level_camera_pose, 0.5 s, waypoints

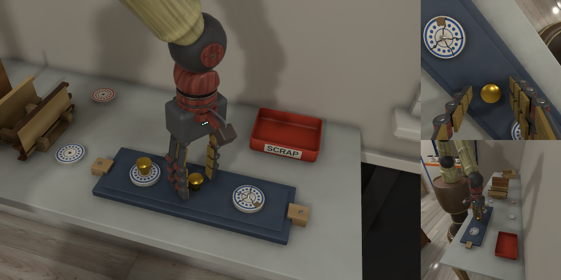R -12 533 477, -1 100 -1, -80 -1 -60, 58. Camera 585, 2 68 74, 100 -3 0
R497633369499600499420499440058

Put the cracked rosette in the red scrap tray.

R499625369500600499408500460075
